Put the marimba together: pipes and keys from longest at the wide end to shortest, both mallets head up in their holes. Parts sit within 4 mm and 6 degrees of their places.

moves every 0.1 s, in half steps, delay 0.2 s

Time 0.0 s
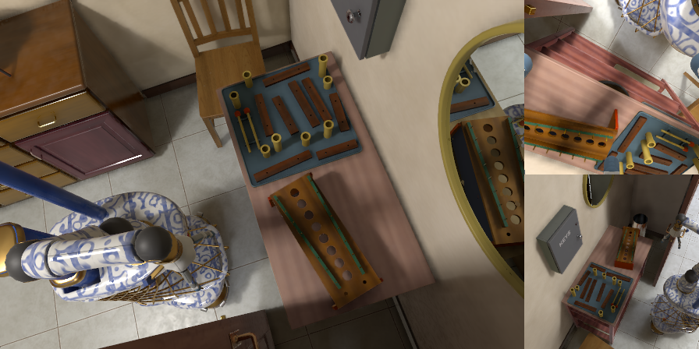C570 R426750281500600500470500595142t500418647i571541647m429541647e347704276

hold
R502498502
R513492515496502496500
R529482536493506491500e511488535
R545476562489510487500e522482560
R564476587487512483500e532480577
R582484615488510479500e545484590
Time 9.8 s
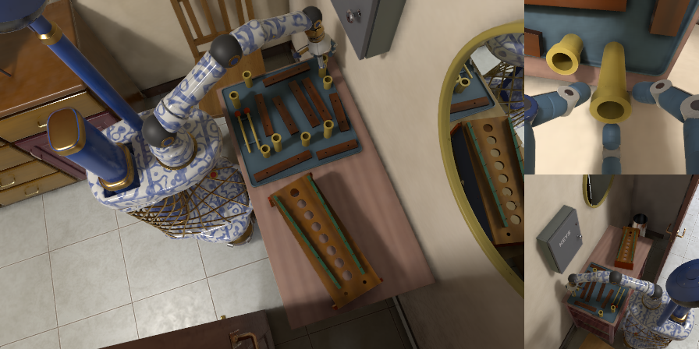C570 R526818478521598506503493600042t500471646i525515646m475514646e449734430

Rt500505498i492495497m508496497
Rt500503500i497498500m504498500
Rt500499501i501501501m498501501
Rt500502500i496498499m503498499
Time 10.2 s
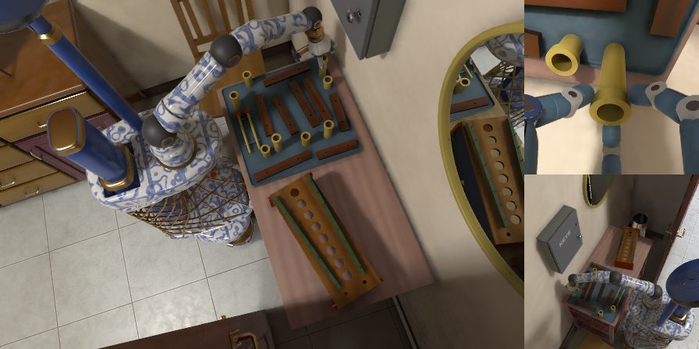C570 R526818478521598506503493600034t500474646i521512646m479512645e449734430

Rt500507498i491495496m509495496
Rt500510496i487493494m513493494
Ri489493495
Rm511494495
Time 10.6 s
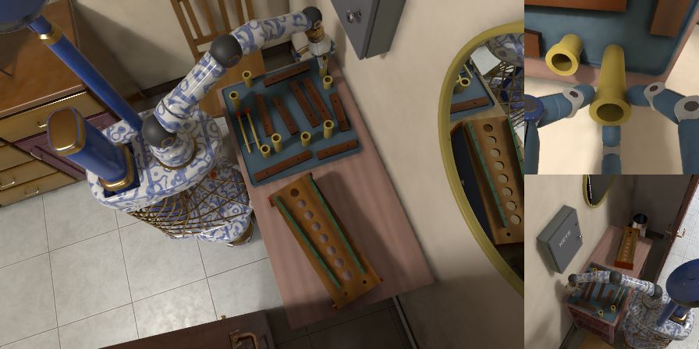C570 R526818478521598506503493600032t500475646i521512646m480512646e449734430

hold
hold
R494482496
R487466487
R464458465500502500500
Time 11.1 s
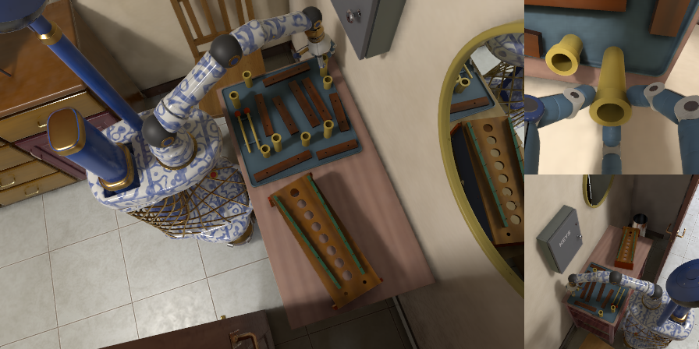C570 R526818478521598506503493600032t500475646i520512646m480512645e449734430

R440458443500504502500
R427458428500506502500
R428460420500506502500
R436462413498506504500
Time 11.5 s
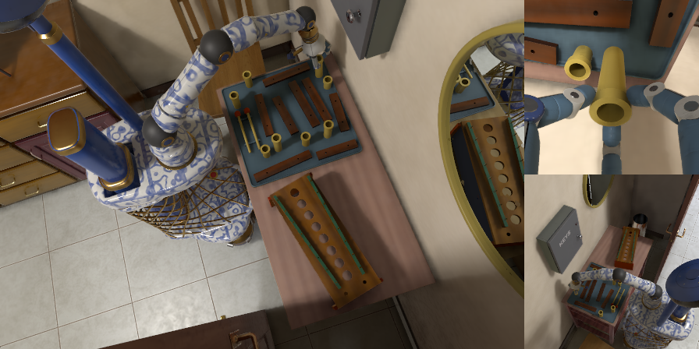C570 R519810471522597506504493600032t500475646i520512646m480512645e442721425

R445462406498506504500
R457462399498506504500
R468462395498506504500
R480466398498506502500
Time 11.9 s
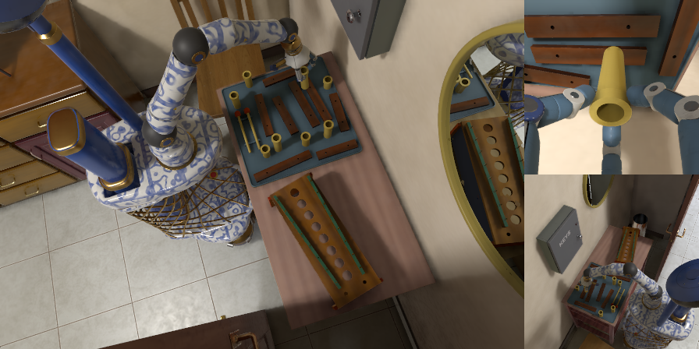C570 R505802452521598505509493599032t500475646i520512646m480512645e430704413

R487470405498506502500
R493476427
R496484452
R498492478498502502500
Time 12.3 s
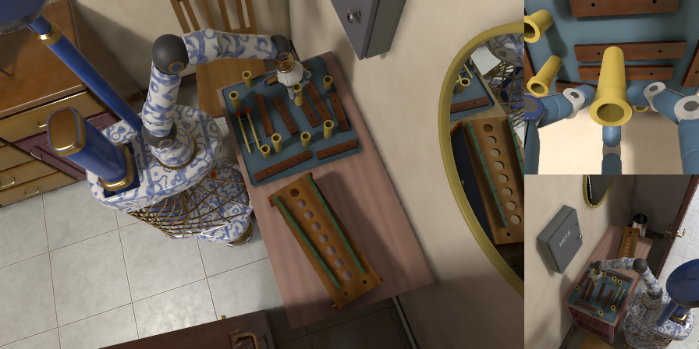C570 R500795431521598504513493599032t500475646i520512646m480512645e421696402

hold
R500500500
hold
Rm510494496 B500499500
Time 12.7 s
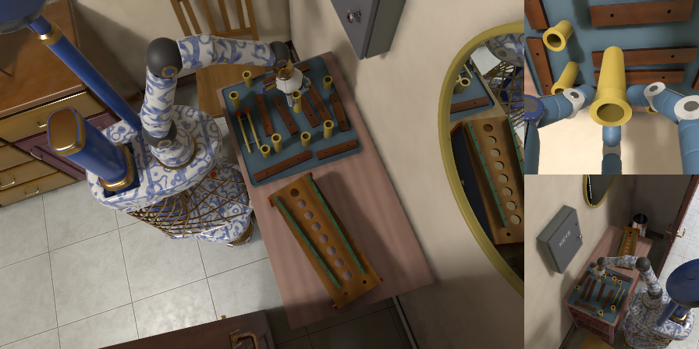C570 R499793425520598503515494599032t500475646i520512646m480512645e419694399

B500494500
B500484500
B500471500
B501461500
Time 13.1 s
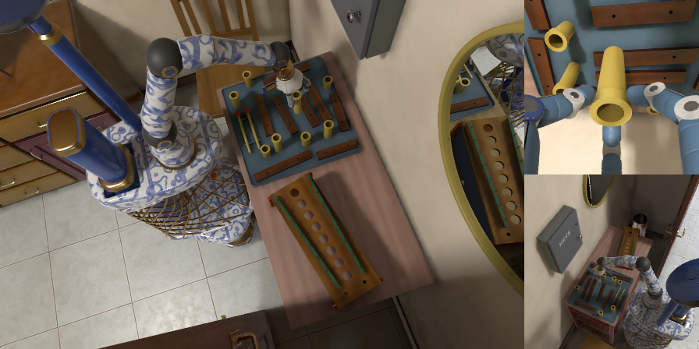C570 R499793423520598502515495599032t500475646i520512646m480512645e419694398

B501453500
B501448500
B501446501
B501447501
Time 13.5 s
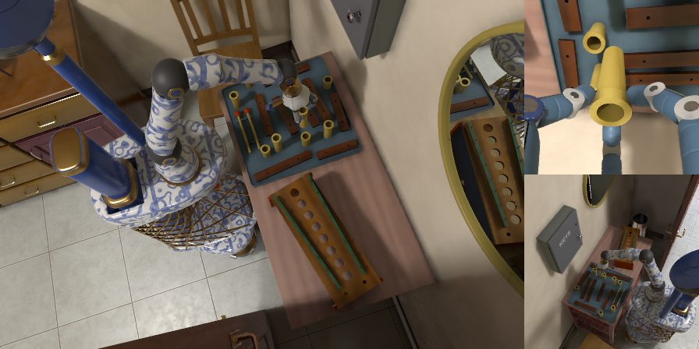C570 R506793404520598502515495599032t500475646i520512646m480512645e426694378

B501450500
B501456500
B500465500
R500500502 B500476500
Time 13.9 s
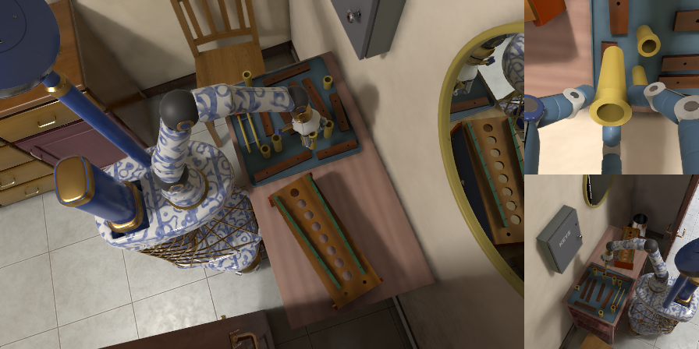C570 R512793385520598503514494599032t500475646i520512646m480512645e431694362

B500488500
hold
hold
hold
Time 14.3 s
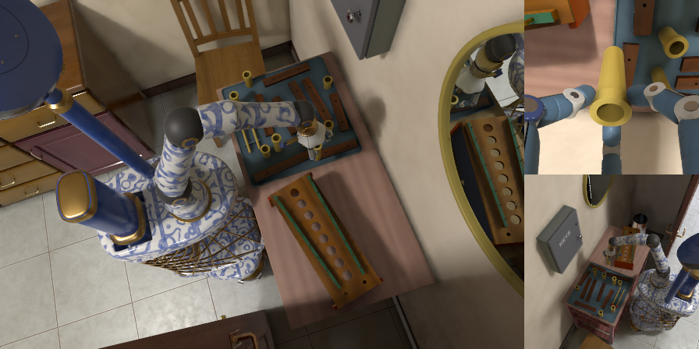C570 R515793376519598503514494599032t500475646i520512646m480512645e435694351

hold
R496484498
R488470493
R464466477500502500500
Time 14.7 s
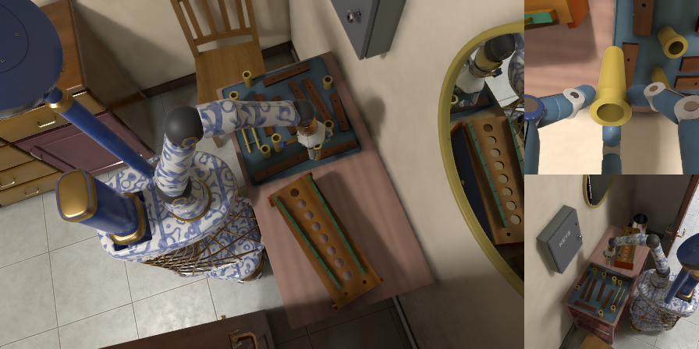C570 R515793377519598503514495599032t500475646i520512646m480512645e435694351

R441470459500504502500
R430474441500504502500
R435478427500504502500
R452480414500504502500
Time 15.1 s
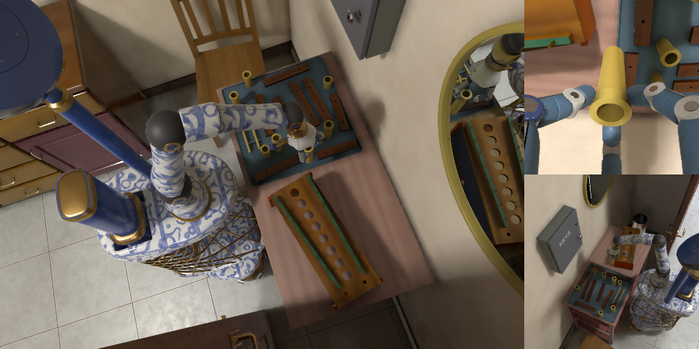C570 R506786371519598502516494599032t500475646i520512646m480512645e426691347

R471482408498504502500
R489490407498506504500
R498500416i489493495m509493496
R502512444
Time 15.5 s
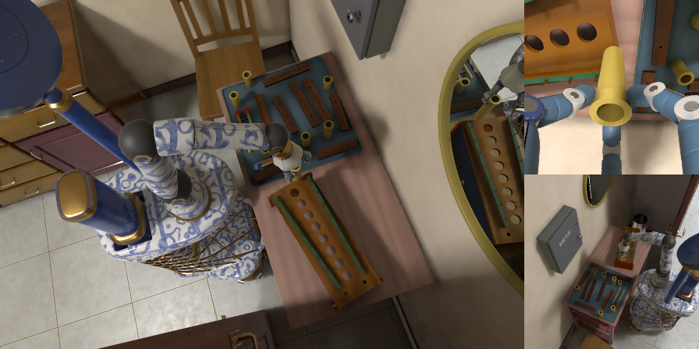C570 R496782352519598502519494598032t500475646i520512646m480512645e413688340

R502520474
R501516492
hold
hold
